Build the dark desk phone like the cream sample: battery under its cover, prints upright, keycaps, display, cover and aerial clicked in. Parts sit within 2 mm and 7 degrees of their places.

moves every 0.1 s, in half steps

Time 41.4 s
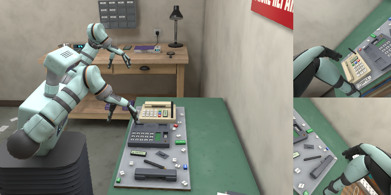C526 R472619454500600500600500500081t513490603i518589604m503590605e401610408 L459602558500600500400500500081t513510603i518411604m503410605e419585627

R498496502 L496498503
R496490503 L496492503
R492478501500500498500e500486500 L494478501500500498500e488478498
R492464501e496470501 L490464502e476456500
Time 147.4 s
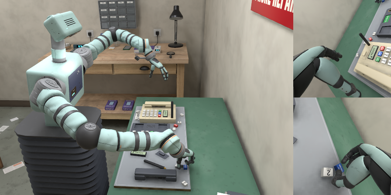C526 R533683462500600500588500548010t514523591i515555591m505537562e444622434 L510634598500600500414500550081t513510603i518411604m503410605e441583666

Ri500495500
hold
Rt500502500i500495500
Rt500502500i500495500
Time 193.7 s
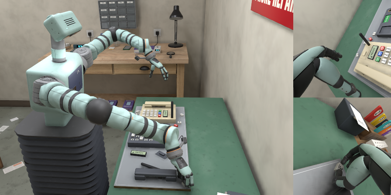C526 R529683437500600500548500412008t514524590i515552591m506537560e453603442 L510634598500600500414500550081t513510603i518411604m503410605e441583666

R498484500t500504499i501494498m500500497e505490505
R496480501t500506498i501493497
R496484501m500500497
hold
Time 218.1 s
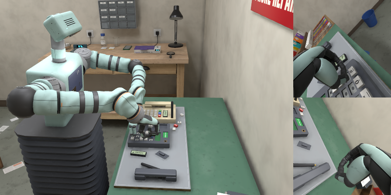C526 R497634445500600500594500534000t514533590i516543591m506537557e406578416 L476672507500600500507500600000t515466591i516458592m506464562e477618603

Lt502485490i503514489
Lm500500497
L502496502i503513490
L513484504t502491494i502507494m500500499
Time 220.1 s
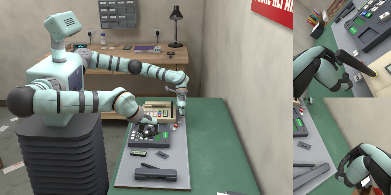C526 R497634446500600500594500534000t514533590i516543591m506537557e406579416 L537671549500600499496501600013t514478590i514442592m505463562e476621609

L503538516
L499520506
L496504503
hold
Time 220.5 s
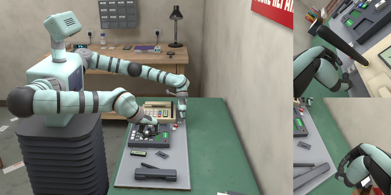C526 R497634445500600500594500534000t514533590i516543591m506537557e406578416 L539678552500600500495500600013t514478590i514442592m505463562e476623607

hold
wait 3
Ri501499500 L494496503
hold
L496496503
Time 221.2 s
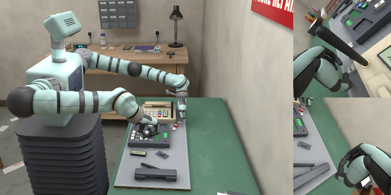C526 R497634445500600500594500534000t514533590i517543591m506537557e406578416 L538678552500600500495500600013t514478590i514442592m505463562e475623608

hold
hold
L491504498498502498500
L487510496
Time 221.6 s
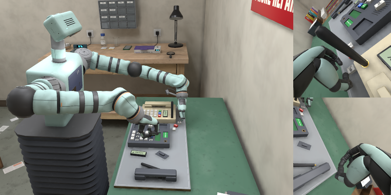C526 R497634445500600500594500534000t514533590i517543591m506537557e406578416 L538679552500600500495500600013t514478590i514442592m505463562e475624608

L487512496500502500500
Ri500498499 L489512498500504500500
L492512499
L494508501
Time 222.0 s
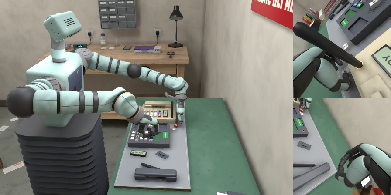C526 R497634445500600500594500534000t514533590i517543591m506537557e406578416 L536682551500600500497500600013t514478590i514442592m505463562e475626608

L496504503
hold
hold
hold
Lt500496500i500505500
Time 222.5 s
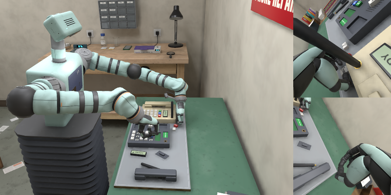C526 R497634445500600500594500534000t514533590i517543591m506537557e406578416 L536683551500600500497500600013t514478590i514442592m505463562e475626607

hold
hold
Lt501498500i501505500
Lt500498500i500505500
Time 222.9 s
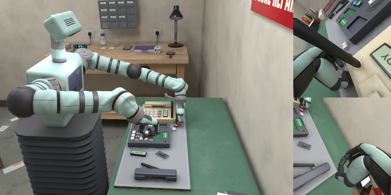C526 R497634445500600500594500534000t514533590i517543591m506537557e406578416 L536683551500600500497500600006t515474590i515448592m505463562e475626607

Lt500498500i501505500
Lt500498500i501505500
Lt500502500i500501499
Lt500499499i500503498m500500499
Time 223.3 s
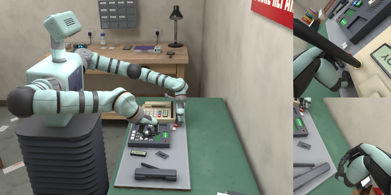C526 R497634445500600500594500534000t514533590i517543591m506537557e406578416 L536683551500600500497500600005t515474591i515451592m505463562e475626607

Rt501502499 Lt500496498i500505497m501500497
Lt500494497i501506497
Lm500500497
L496494503t500493497i501507497m500500497
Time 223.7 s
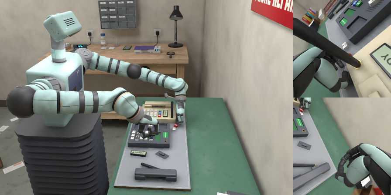C526 R497634445500600500594500534000t515533590i517543591m506537557e406578416 L536683551500600500497500600005t515474590i515451592m506463559e475626607

L496492503
L496488503m500500497
L496480503t501493497
L496482501
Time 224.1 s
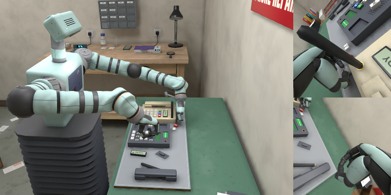C526 R497634445500600500594500534000t515533590i517543591m506537557e406578416 L536681551500600500497500600005t515474591i515451592m505463556e475626609

L496490501m500500498
hold
L498496502
Lm500499498
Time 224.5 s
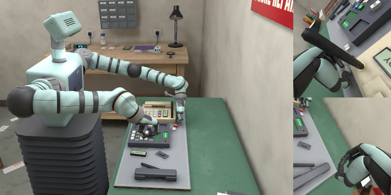C526 R497634445500600500594500534000t515533590i517543591m506537557e406578416 L536680551500600500497500600005t515474591i515451592m505463554e475625609

hold
L495484497
L492464491
L484452470
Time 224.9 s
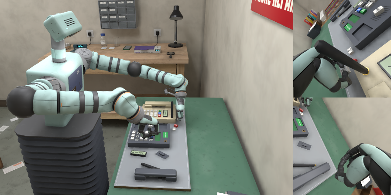C526 R497634445500600500594500534000t515533590i517543591m506537557e406578416 L536676549500600500497500600005t515474591i515451592m505462553e475624609

L475452442e507474484
L464464415e508476466
L459478400
L450488397
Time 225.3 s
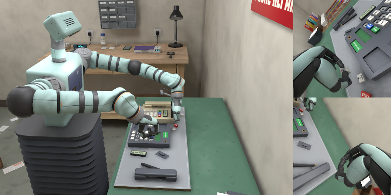C526 R497634445500600500594500534000t515533590i517543591m506537557e406578416 L528670529500600500497500600005t515474591i515451592m505462553e477619604

L437494404
L422496417
L409496436
L408496456498514500500
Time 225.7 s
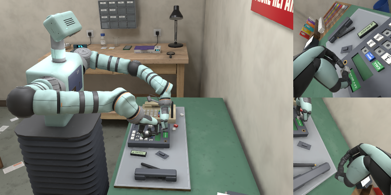C526 R497634445500600500594500534000t515533590i517543591m506537557e406578416 L510669512501600500499500600005t515474591i515451592m505462553e477619599

L420496474500538500500
L435498488500558502500
L448498495500570502500
L457498498500574500500e493504450
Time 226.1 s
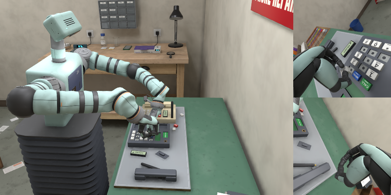C526 R497634445500600500594500534000t515533590i517543591m506537557e406578416 L498669509500600500536500593005t515474591i515451592m505462553e475621595

L461498499500576500500e491498441
L461498499500576500500e488498433
L459498499500576500500e485496428
L459498499500574500500e481490428
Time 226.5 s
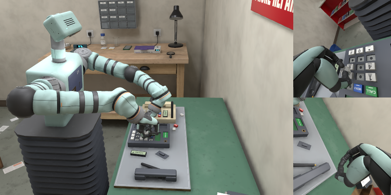C526 R497634445500600500594500534000t515533590i517543591m506537557e406578416 L489670508500600499586500552005t515474591i515451592m505462553e473621582

L459500499502572500500
L459502499502566500500
L461504499502556500500
L469510500500540500500e483492462
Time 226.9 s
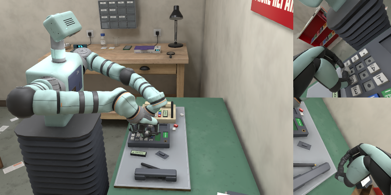C526 R497634445500600500594500534000t515533590i517543591m506537557e406578416 L481671507500600500599500511005t515474591i515451592m505462553e468620569

L482518501500520500500e489494476
L491516504502508500500e491498483
L495508505e492500491
hold
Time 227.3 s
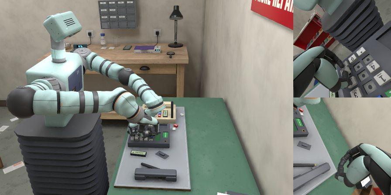C526 R497634445500600500594500534000t515533590i517543591m506537557e406579416 L479674507500600500600500501005t515474591i515451592m505462553e467619566

hold
hold
L498500502
L501502504
L501504504
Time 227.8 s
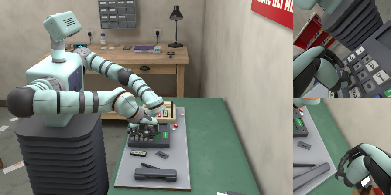C526 R497634445500600500594500534000t515533590i517543591m506537557e406578416 L480675507500600500600500501005t515474591i515451592m505462553e466619566

L498502502
L496502503
L496502503
hold
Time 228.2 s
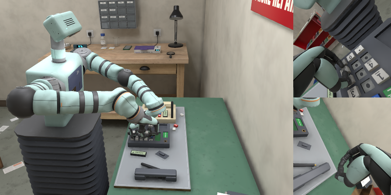C526 R497634445500600500594500534000t515533590i517543591m506537557e406578416 L480676507500600500600500501005t515474591i515451592m505462553e466620565

hold
hold
Lt500494498i502507496
Rt500501499 Lt500495498i501506497
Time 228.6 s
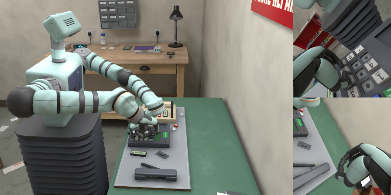C526 R497634445500600500594500534000t515533590i517543591m506537557e406578416 L480676507500600500600500501005t515474591i516451592m505462553e466620565

Lt500498499i500502499
Lt500501500i499499500
Lt500502500i500498500
Lt500503500i500497500
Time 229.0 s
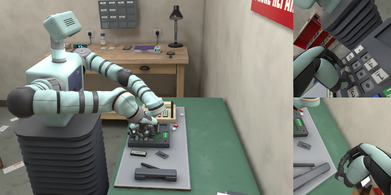C526 R497634445500600500594500534000t514533590i517542591m506537557e406578416 L480676507500600500600500501007t515475591i515450592m505462553e466620565

Lt500504500i499494500m500501502
Lt500501500m500500505
L497496505t500499500m500502506
Rt501502499 Lm500501506
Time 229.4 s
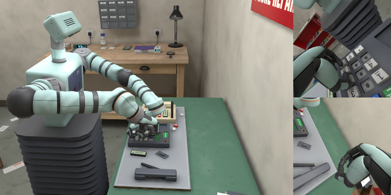C526 R497634445500600500594500534000t514533590i517542591m506537557e406578416 L480676507500600500600500501010t515477591i514445592m505464558e466620565

L497488505m500500505
L496478503
L495474493
L495474487m500500501
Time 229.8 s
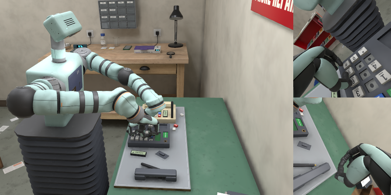C526 R497634445500600500594500534000t515533590i517542591m506537557e406578416 L480672506500600500600500501010t515476591i514445592m505463562e466618565

Li500501499
L496494501
hold
hold
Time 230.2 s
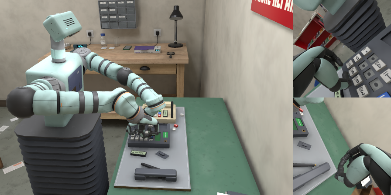C526 R497634445500600500594500534000t515533590i517542591m506537557e406578416 L479671505500600500600500501009t515476591i515445591m505464562e465617563

hold
L496496503
L496500503t500496500i501505500
L497504507
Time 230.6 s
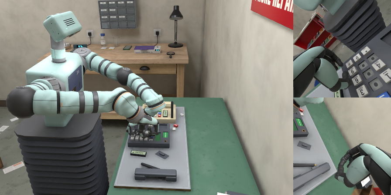C526 R497634445500600500594500534000t515533590i517542591m506537557e406578416 L479672505500600500600500501007t515475591i515447591m505464562e465617563

L498508509t500496500
L496510511i500505500
L496510511t500498500i500505500
L497510507
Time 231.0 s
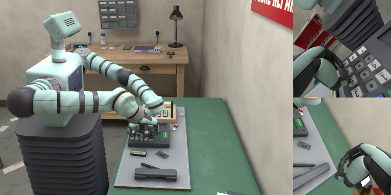C526 R497634445500600500594500534000t515533590i517542591m506537557e406578416 L479675507500600500600500501000t515471591i515453592m505464562e466619565

L497512505t500497500i501505500
L496512503t500496500i501504500
L496512503
L497516505t500496500
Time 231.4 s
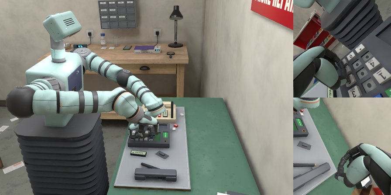C526 R497634445500600500594500534000t515533590i517542591m506537557e406578416 L479677506500600500600500501000t515468590i517458591m505464562e465620564

L499518504
hold
L499506504
L499492504
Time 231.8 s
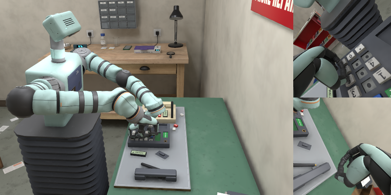C526 R497634445500600500594500534000t515533590i517542591m506537557e406579416 L479677507500600500600500501000t515467590i517457591m505464562e464620563

L498476500t500497501
L497462494t500501500
L495466495498500498500t501494496i501507496m500500499
L494482499t502489493i502512492m500500497
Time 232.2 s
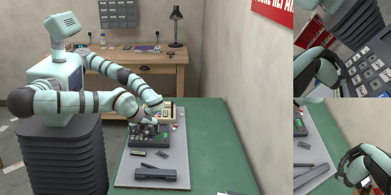C526 R497634445500600500594500534000t515533590i517542591m506537557e406579416 L479672505501600500600499501000t515466590i517458591m505464562e466618564

Ri499498499 Lt503485490i503514489
Rt500503500 Lm500500497
Li503513490m500500497
Rt500502499 Lt502487492i502511492
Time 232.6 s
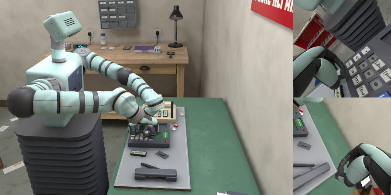C526 R497634445500600500594500534000t514533590i516542591m506537557e406578416 L480672505500600500600500501000t514466590i516459591m506463558e466617564

Lt502492495i502507495m500500497
L497496505t501497498i501502498
Lt500499499i500500499m500500497
Lt500500499m500499498
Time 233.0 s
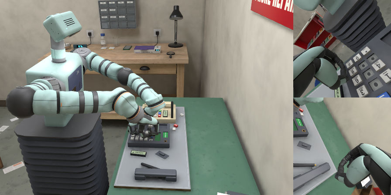C526 R497634445500600500594500534000t514533590i516542591m506537557e406578416 L479671505500600500600500501000t514466590i517458591m506463555e466617564

Lm500499500
Lm500500502
L497494505500498500500i501501500m500500502
L503486514500492500500t500502500i500497500m500500502
L508480523500484500500t500508501i499490501m500499503
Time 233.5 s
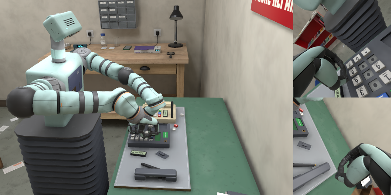C526 R497634445500600500594500534000t514533590i516542591m506537557e406578416 L480670506500600500600500504000t514467590i517457591m506463556e467617566

L519482535500472500500t500511501i498486501m500501506
L527486546500458500500t500510501i498488501
L530492549498448502500t500506500
L530494549498442502500e519520592
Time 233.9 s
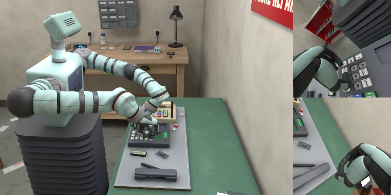C526 R497634445500600500594500534000t514533590i516542591m506537557e406578416 L486668515500600500594500534012t514478591i515443592m506464562e474618583

Ri501499499 L530496549500438500500
L530498549500438500500
L529500547500440500500t500499500i500501499
L529500547498444500500
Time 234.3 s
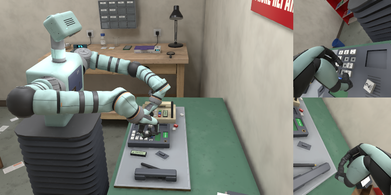C526 R497634445500600500594500534000t514533590i517543591m506537557e406578416 L493668525501600500568499573013t514478590i514443592m506464562e476621604

L527502546498452500500i500501500
L524504540500460500500
L518510531500472500500
L512514520500484500500
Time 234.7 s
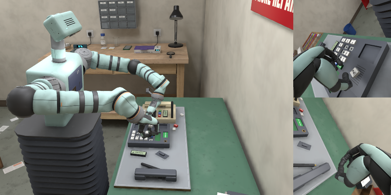C526 R497634445500600500594500534000t514533590i517543591m506537557e406578416 L499670533501600500543500590011t514478590i514444592m506464562e475622616

L506508511
L499502504500498500500
hold
hold
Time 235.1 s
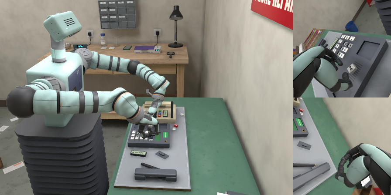C526 R497634445500600500594500534000t514533590i517543591m506537557e406578416 L499671534500600500540500592011t514478590i514444592m506464562e474623618

Ri500498499 L490504502
L484510501
L484512501
L488512502500498500500
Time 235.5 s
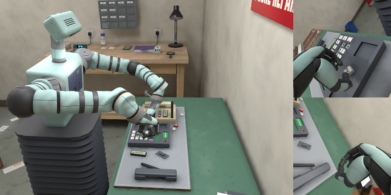C526 R497634445500600500594500534000t514533590i517543591m506537557e406578416 L497674534501600500540500592011t514478590i514444592m506464562e474625618

L492512501
L496512501
hold
hold
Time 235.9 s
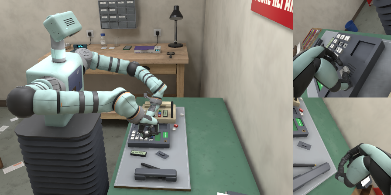C526 R497634445500600500594500534000t514533590i517542591m506537557e406578416 L496676534500600500539500592011t514478590i514444592m506464562e473626618

L498496502
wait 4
L500498500
hold
L498496502
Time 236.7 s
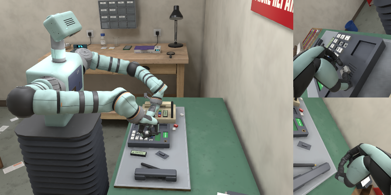C526 R497634445500600500594500534000t514533590i517542591m506537557e406578416 L497676534500600500539500592011t514478590i514444592m506464562e473626618

hold
hold
Lt501496500i501505500
hold
Li501505500
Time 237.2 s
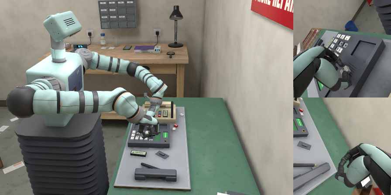C526 R497634445500600500594500534000t514533590i517542591m506537557e406578416 L497676534500600500539500592007t515475590i515448592m506464562e473626618

Lt500497500i500505500
Ri500499499 Li500505500
Lt500498500i500505500
Lt500501499i500502499
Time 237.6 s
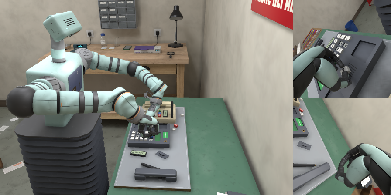C526 R497634445500600500594500534000t514533590i517543591m506537557e406578416 L497676534500600500539500592004t515474591i515451593m506464562e473626618

Lt500498498i501503497m500500499
Lt500495497i501505496m500500497
Lt501494497
Lt501493497i501506497m500500497
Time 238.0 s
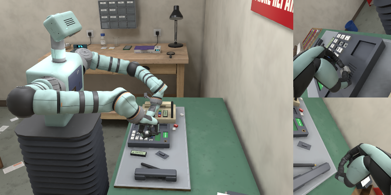C526 R497634445500600500594500534000t514534590i517543591m506537557e406578416 L497676534500600500539500592005t515474590i515451591m506464559e473626618

L498494502m500500497
L498488502
L496480503m500500497
L496482503
